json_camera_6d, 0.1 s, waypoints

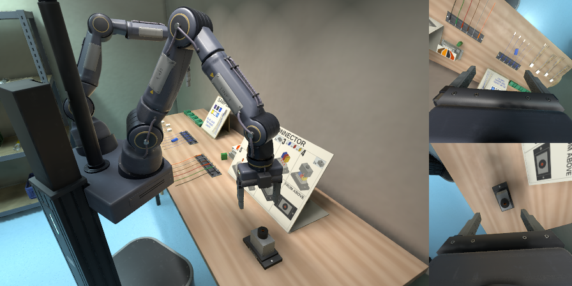R 124 164 710, 4 89 46, 98 -12 14, 90. L -176 -303 1261, 4 89 46, -81 -24 54, 110. Base. Camera 669, -4 -89 -46
{"right": {"position": [0.124, 0.164, 0.710], "rotation": [-0.180, -0.442, 0.879, 0.983, -0.121, 0.141], "gripper": 0.090}, "left": {"position": [-0.176, -0.303, 1.261], "rotation": [-0.587, 0.390, -0.710, -0.809, -0.241, 0.536], "gripper": 0.110}, "base": [0.000, 0.000, 0.000]}

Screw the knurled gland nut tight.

{"done": true}
